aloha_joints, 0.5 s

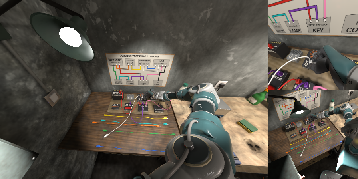R joints 52 75 -98 68 55 13 96, 539 -515 67, 47 52 -71, 74 -67 -1, 0, tips 16 36 124, 16 56 125, 6 45 62, -10 43 56, -22 42 50. Torso joints 838. Base. Camera 117 -60 718, 58 -47 -66, -63 -77 0
[0.916, 1.315, -1.719, 1.188, 0.955, 0.231, 1.679, 0.00, 0.016, 0.036, 0.124, 0.016, 0.056, 0.125, 0.006, 0.045, 0.062, -0.010, 0.043, 0.056, -0.022, 0.042, 0.050, 0.838, 0.000, 0.000, 0.000]

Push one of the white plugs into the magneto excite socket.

[0.878, 1.291, -1.700, 1.164, 0.987, 0.242, 1.644, 0.00, 0.021, 0.066, 0.109, 0.022, 0.027, 0.109, 0.006, 0.045, 0.062, -0.010, 0.043, 0.056, -0.021, 0.041, 0.051, 0.838, 0.000, 0.000, 0.000]
